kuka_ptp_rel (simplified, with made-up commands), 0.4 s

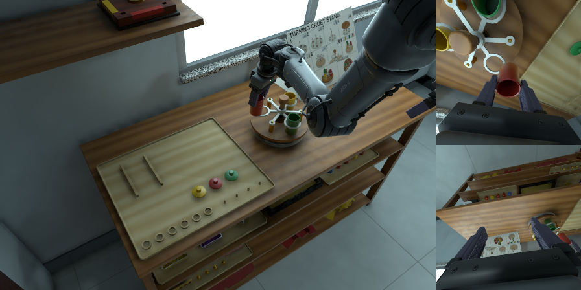R joints -35 19 -16 135 -11 -71 17, 287 -158 272, 40 14 -91, -34 94 0, 94. L joints 17 1 -4 72 28 -80 12, 548 283 176, 14 11 -98, -59 81 1, 47. Torso joints 696. Base. Camera -324 625 923, 67 -15 -73, -22 -98 0

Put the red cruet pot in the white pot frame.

R: PTP_REL {A1 -0.02, A2 -0.12, A3 0.13, A4 0.00, A5 -0.14, A6 -0.01, A7 -0.03}
L: PTP_REL {A1 3.67, A2 -1.84, A3 -1.71, A4 -5.27, A5 -2.19, A6 2.06, A7 -0.36}
L: GRIP(41.4)
